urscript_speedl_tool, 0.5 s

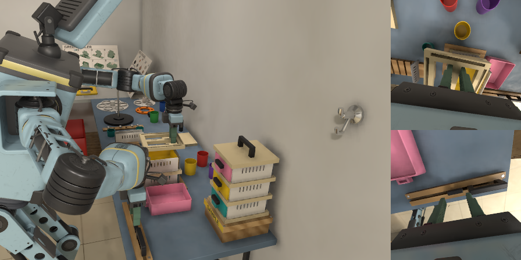R -147 668 827, 0 100 0, 35 0 -94, 48. L -56 567 1193, -1 100 0, 29 0 -96, 17. Base. Camera 738, 3 40 92, 100 -6 0

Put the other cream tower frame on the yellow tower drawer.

speedl(in_tool([0.000, 0.000, 0.000, 0.00, 0.00, 0.00]), a=5) # right
rq_move(144) # right
speedl(in_tool([-0.004, 0.029, -0.001, -0.01, 0.00, -0.09]), a=5) # left
rq_move(255) # left
set_base([0.000, 0.000, 0.000])
